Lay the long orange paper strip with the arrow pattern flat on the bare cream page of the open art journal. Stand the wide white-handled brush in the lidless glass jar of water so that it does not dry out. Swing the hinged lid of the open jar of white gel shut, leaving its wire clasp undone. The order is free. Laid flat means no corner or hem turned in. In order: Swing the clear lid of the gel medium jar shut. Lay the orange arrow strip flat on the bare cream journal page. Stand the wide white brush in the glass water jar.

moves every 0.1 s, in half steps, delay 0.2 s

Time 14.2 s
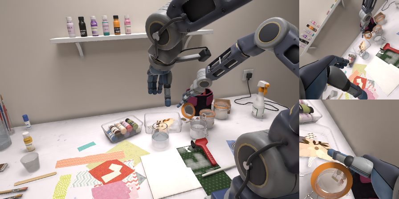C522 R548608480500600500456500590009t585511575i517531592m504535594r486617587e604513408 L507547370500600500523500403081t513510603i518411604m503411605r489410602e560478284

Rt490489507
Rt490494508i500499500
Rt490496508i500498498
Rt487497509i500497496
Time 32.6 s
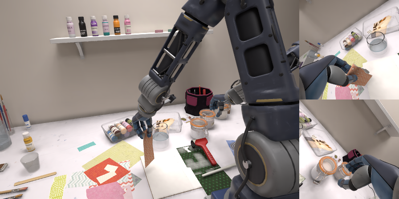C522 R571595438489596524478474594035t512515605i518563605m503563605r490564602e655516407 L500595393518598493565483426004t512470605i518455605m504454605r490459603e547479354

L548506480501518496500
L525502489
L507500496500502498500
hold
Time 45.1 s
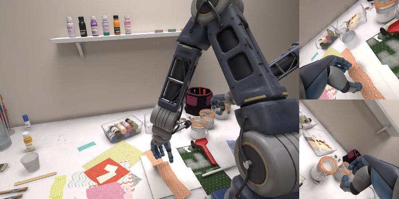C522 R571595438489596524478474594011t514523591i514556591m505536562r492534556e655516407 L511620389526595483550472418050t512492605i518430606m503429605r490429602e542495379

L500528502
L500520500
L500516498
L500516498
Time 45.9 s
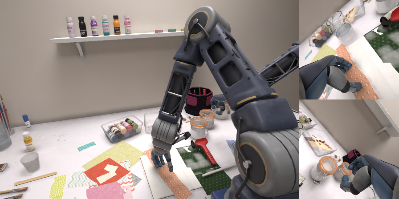C522 R571595438489596524478474594011t514523591i514556591m505536562r492534556e655516407 L510630390525595483550472418050t512492605i518430606m503429605r490429602e541506389

L503486495m500499501
L504472491
L508470483
L512478476e503474478
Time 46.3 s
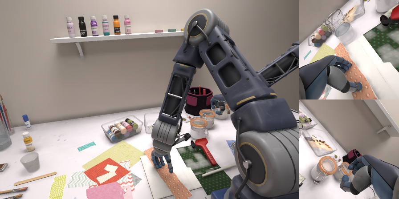C522 R571595438489596524478474594011t514523591i514556591m505536562r492534556e655516407 L511629389525595483550472418050t512492605i518430606m503429605r490429602e541503387

L514492477
L511506480
L505514487
L501518494
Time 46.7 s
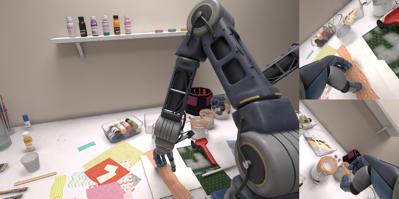C522 R571595438489596524478474594011t514523591i514556591m505536562r492534556e655516407 L513626385525595483550472418050t512492605i518430606m503429606r490429602e542501385

L500520498
L502518499
L500510498
L500502498
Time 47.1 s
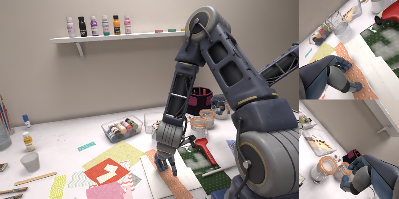C522 R571595438489596524478474594011t514523591i514556591m505536562r492534556e655516407 L514630384525595483550472418050t512492605i518430606m503429606r490429602e541506389

L500488498
L500474498
L497462503
L496456507
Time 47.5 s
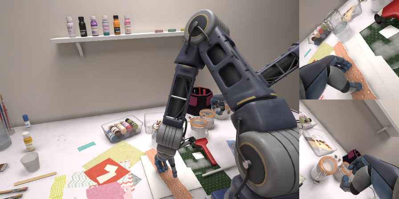C522 R571595438489596524478474594011t514523591i514556591m505536562r492534556e655516407 L514628384525595483550473418050t512492605i518430606m504429606r490429602e542504387

L493450511
L493450511
L494466507e499466459
Le496486483
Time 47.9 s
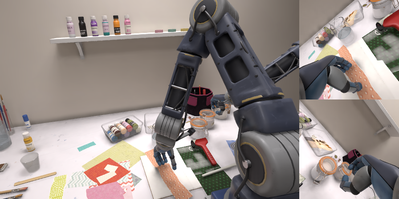C522 R571595438489596524478474594011t514523591i514556591m505536562r492534556e655516407 L512618387525595483550472418050t512492605i518430606m504429606r490429602e544493377

hold
hold
R493506478496498499500 L478486499501496502500
R486512456493496496500 L453472499504494507500
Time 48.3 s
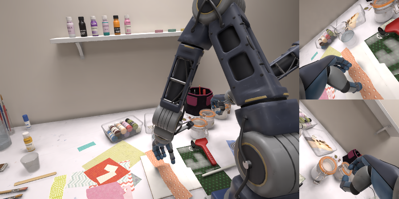C522 R571595438489596524478474594011t514523591i514556591m505536562r492534556e655516407 L512617387525595483550472418050t512492605i518430606m504429606r490429602e543491374

R477518439489492493500 L430458500506492512500
R473522432487492493500 L418452499507492514500
R472522428487492493500 L409448501509490514500
R474522426487492493500 L409448501507490514500
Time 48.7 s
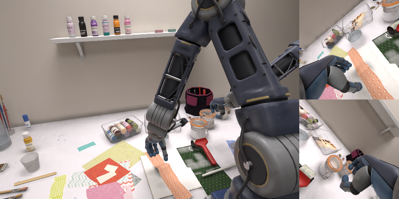C522 R568598428492598518473481594011t514523591i514556591m505536562r492534556e649516409 L501610387520597487555478419050t512492605i518430606m504429606r490429602e540487368

R474522426487492493500 L410448499507490514500
R472524428487492493500 L410448499509490514500
R473528430487492493500 L412450500509490514500
R473534430487494493500 L416452501507490514500
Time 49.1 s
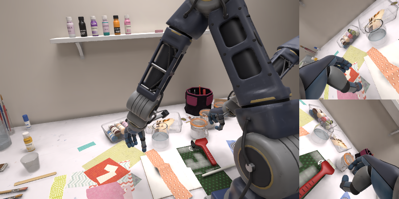C522 R562603412496600508467491594011t514523591i514556591m505536562r492534556e637518413 L480599388511599494562489423050t512492605i518430606m504429606r490429602e537485363

R473542430489496493500 L430460500506492512500
R474552428492498492500 L451470501504494509500
R475562431e400566522 L473484500
R478564437e404574516
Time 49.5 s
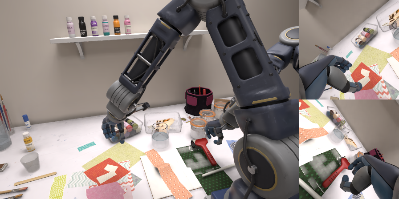C522 R557612397501600499463501593011t514523591i514556591m505536562r492534556e620525417 L464590388502600499568498427050t512492605i518430606m504429606r490429602e534485361

R483554449e422564508 L500498498
R488538462501500502500
R495520478
hold
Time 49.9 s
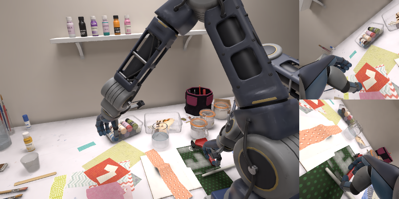C522 R552625384503600498463503593011t514523591i514556591m505536562r492534556e602539419 L461589388501600500569499427050t512492605i518430606m504429606r490429602e534485361

hold
hold
hold
R502512500502500500500
R504526501503498503500
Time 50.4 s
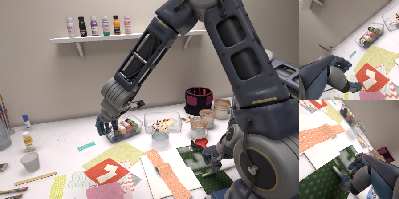C522 R552626383502600499463502593011t514523591i514556591m505536562r492534556e601540419 L461589388501600500569499427050t512492605i518430606m504429606r490429602e534485361

R504530501
R502528499501500502500
R502522499
R500518498
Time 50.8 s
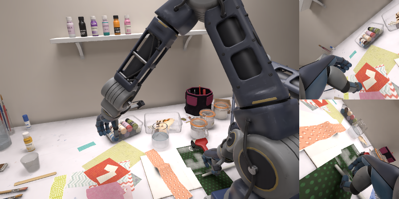C522 R552632383500600501463500593011t514523591i514556591m505536562r492534556e599545420 L461589388501600500569499427050t512492605i518430606m504429606r490429602e534485361

R500516500
R500516500
hold
hold
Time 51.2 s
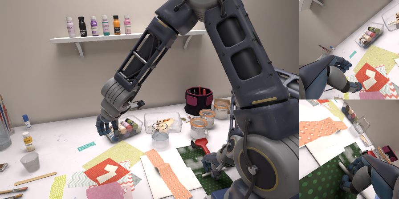C522 R552636383500600501463499593011t514523591i514556591m505536562r492534556e598549420 L461589388501600500569499427050t512492605i518430606m504429606r490429602e534485361

hold
Rt501505500i501496500
hold
Ri501496500
